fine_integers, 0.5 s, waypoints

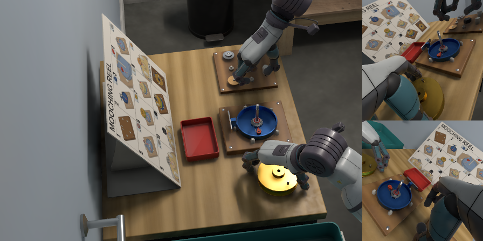R 629 255 89, 0 2 -100, 71 70 1, 27, tips 24 25 133, 25 90 136, 8 55 93. L 511 512 26, -3 -12 -99, -97 22 0, 119, tips 21 14 152, 30 -129 154, 6 -130 154. Camera 399 1415 1311, 24 -60 -76, -95 -30 -6
62913,25523,8927,-12071,-28928,-220,2693,2434,2517,13311,2468,9040,13551,849,5461,9264,51065,51166,2564,18966,-23827,1159,11900,2133,1420,15164,2970,-12932,15368,598,-13016,15406

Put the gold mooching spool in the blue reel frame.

62203,14973,7752,-12471,-28821,-23,2688,2376,2439,13366,2515,8985,13543,851,5471,9196,51022,51220,2555,18971,-23818,1135,11900,2138,1431,15161,2965,-12962,15373,602,-13043,15410
